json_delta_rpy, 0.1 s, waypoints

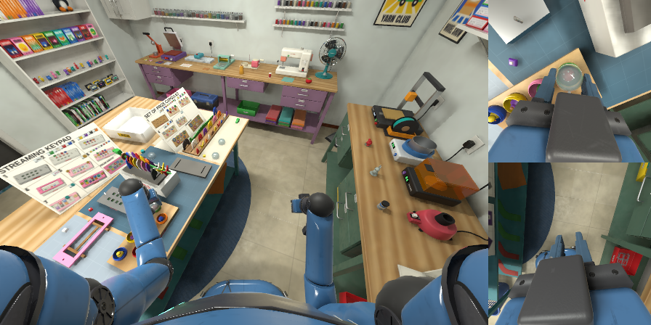R 433 -233 966, 41 0 -91, 0 -100 0, 25. L 484 450 882, 18 10 -98, 50 -86 0, 51. Base. Head 0 49. Camera 108 0 1630, 66 0 -75, 0 -100 0

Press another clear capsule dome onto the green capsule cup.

{"right": {"position": {"x": 0.2, "y": 0.2, "z": 0.4}}, "left": {"position": {"x": 0.1, "y": 0.0, "z": -3.9}, "grip": 0.47}, "base": {"forward": 0.1, "left": -0.2, "turn_left": 0.0}, "head": {"pan": -0.2, "tilt": 0.0}}
